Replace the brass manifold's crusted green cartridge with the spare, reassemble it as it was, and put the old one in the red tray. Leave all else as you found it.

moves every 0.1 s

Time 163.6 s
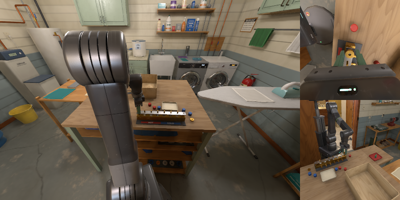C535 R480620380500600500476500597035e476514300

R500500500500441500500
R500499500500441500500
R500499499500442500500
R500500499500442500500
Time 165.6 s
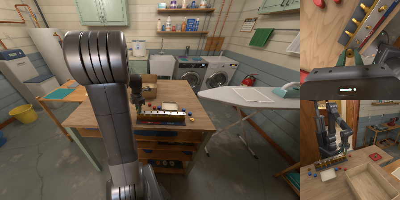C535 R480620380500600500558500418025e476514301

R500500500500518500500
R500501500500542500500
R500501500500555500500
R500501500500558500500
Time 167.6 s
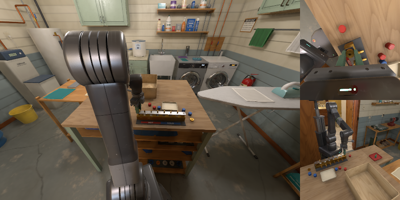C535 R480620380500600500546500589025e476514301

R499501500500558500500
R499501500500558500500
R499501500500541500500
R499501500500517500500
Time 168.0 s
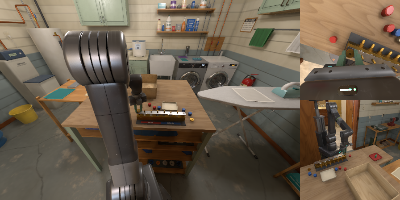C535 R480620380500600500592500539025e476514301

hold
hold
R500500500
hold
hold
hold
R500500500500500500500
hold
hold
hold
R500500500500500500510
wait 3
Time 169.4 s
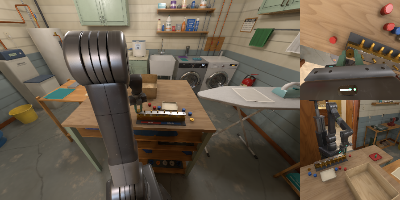C535 R480620380500600500593500538026e476514301

hold
hold
R500499499500498500500
R500499499500480500500
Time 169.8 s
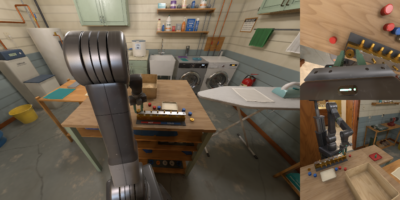C535 R480620380500600500592500539035e476514301

R499500499500457500500
R499500500500444500500
R500500500500442500500
R500500499500442500500
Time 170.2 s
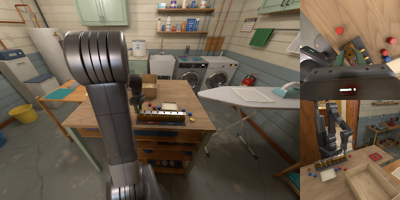C535 R480620380500600500539500592035e476514301

R500500499500442500500
R500499499500441500500
R500499500500441500500
R500500500500442500500
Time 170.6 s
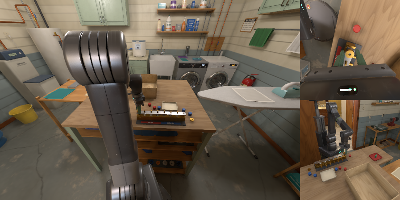C535 R480620380500600500452500588035e476514301

R500500499500442500500
R500500499500442500500
R500499499500442500500
R500499500500441500500
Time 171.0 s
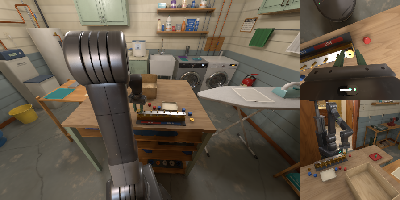C535 R480620380500600500402500518035e476514301

R500500500500441500500
R500500499500442499500
R500499499500442499500
R499499499500442500500
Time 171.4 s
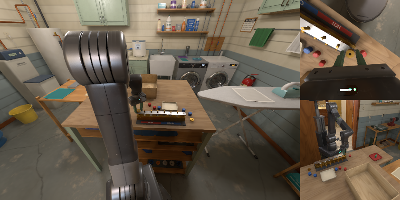C535 R480620380501600500425501434035e476514301

R500500499500442500500
R500500499500442500500
R500500500500441500500
R500500500500441500500
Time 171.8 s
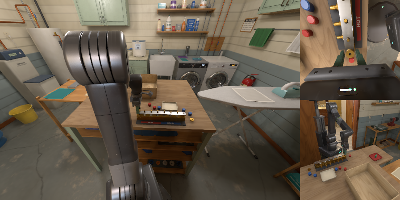C535 R480620380500600500504500400035e476514301

R500499499500443500465
R500499499500462500500
R500500500500486500500
R500500500
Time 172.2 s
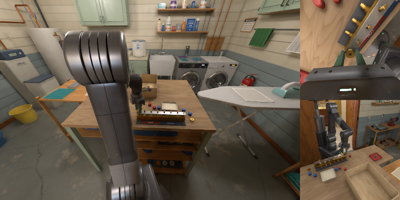C535 R480620380500600500557500418027e476514301

hold
hold
R499500500500502500500
R499500500501520500500
R499501500501544500500
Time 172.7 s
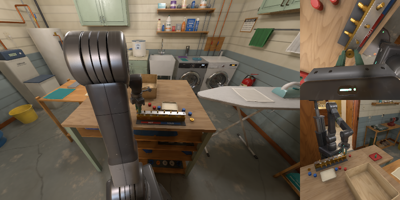C535 R480620380500600500547500411026e476514301

R499501500500556500500
R499501500500558500500
R499501500500559500500
R499501500501559500500
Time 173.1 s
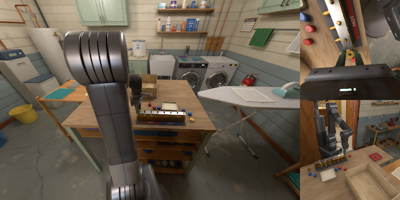C535 R480620380501600500463500407026e476514301

R499501500501559500500
R499501500500559500500
R499501500500560501500
R499501500501560500500
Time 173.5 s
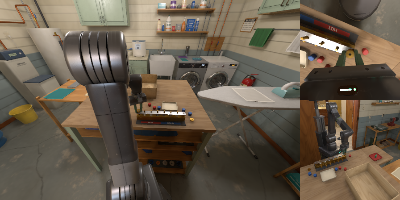C535 R480620380500600500404500471026e476514301

R499501500501559500500
R499501500500559500500
R499501500500559500500
R499501500501559500500
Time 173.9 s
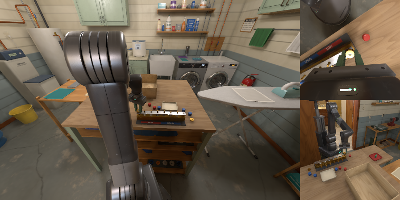C535 R480620380500600500418501557026e476514301

R499501500501559500500
R499501500500559500500
R499501500500560501500
R499501500501560500500
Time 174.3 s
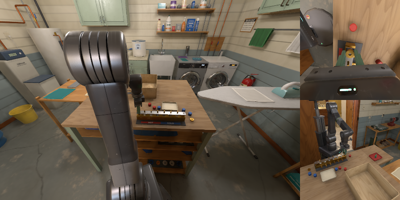C535 R480620380500600500482500598026e476514301

R499501500501559500500
R499501500501559500500
R500501500500559500500
R500501500500557500500
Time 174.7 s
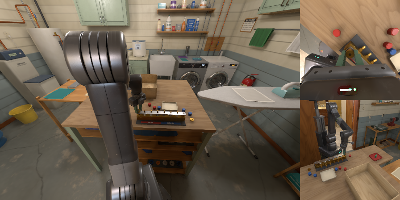C535 R480620380500600500574500568026e476514301

R499501500500539500500
R499501500501516500500
hold
hold
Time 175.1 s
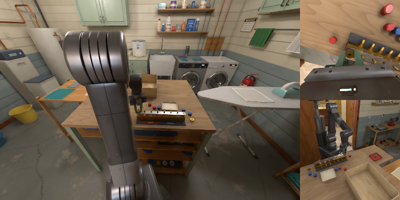C535 R480620380500600500593499538026e476514301

R500500500
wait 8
R500500500500500500510
R500500500500500500509
hold
hold
hold
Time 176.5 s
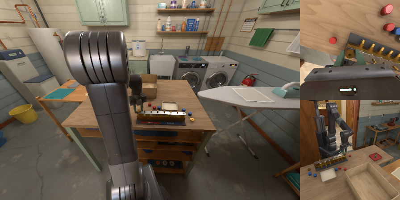C535 R480621380501600500593499538035e476514301

hold
R500499499500489500500
R500499499500465500500
R499500499500448500500
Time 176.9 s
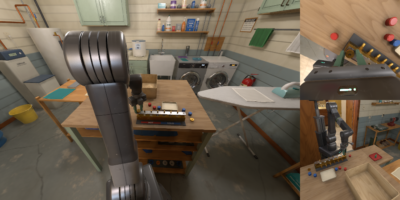C535 R480620380500600501574499568035e476514301

R499500499500443500500
R500500499499442500500
R500499499499441500500
R500499500500441500500
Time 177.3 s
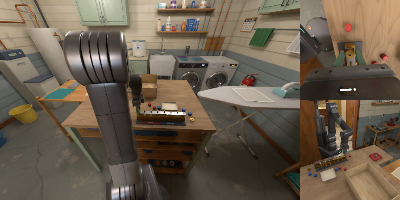C535 R480620380500600500493500600035e476514301

R500500500500442500500
R500500499500442500500
R500500499500442500500
R500499499500442500500
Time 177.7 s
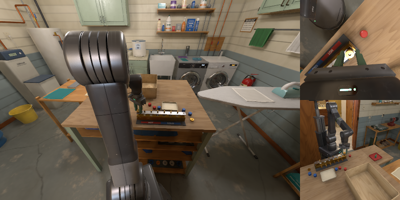C535 R480621380500600500418500557035e476514301

R500499500500441500500
R500500500500441500500
R500500499500442500500
R500500499500442500500
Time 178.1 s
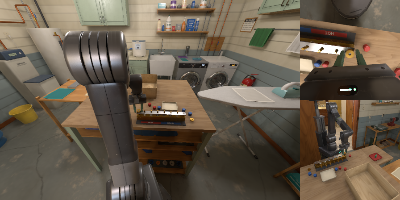C535 R480620380500600500404500472035e476514301

R500499499500442500500
R500499500500442499500
R500500500500441499500
R500500499500441500500
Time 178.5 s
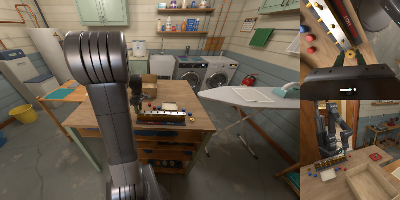C535 R480621380500600500463500407035e476514301

R500500499500442500500
R500499499500442500500
R499499499500442500500
R500500499500442500500
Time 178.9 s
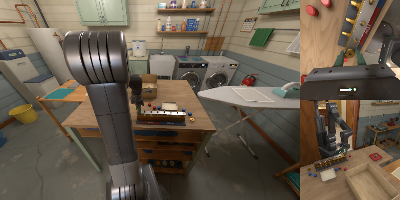C535 R480620380500600500549500413035e476514301

R500500500500441500500
R500500500500441500500
R500500499500442500500
R500499499500453500465
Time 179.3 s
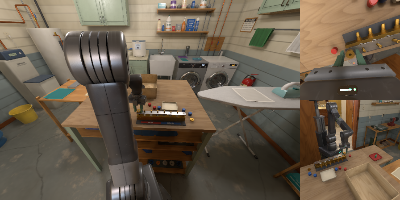C535 R480621380500600500596500473035e476514301

R500499499500476500500
hold
hold
hold
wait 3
